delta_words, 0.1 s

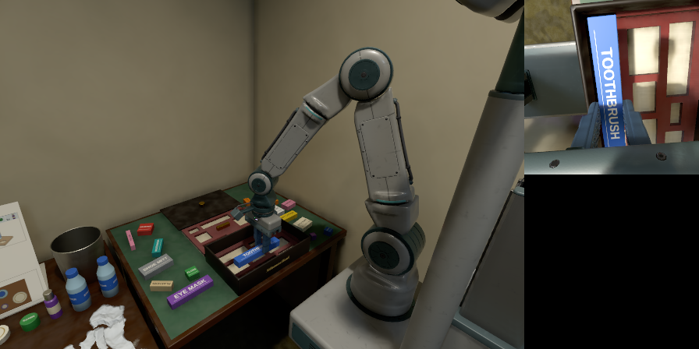R 8 538 662, 0 100 0, -65 0 76, 25. Base. Camera 638, 1 41 91, 100 -2 0

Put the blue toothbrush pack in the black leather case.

R right 6 down 5 away 6 tipaway 0 close 8 B500500500
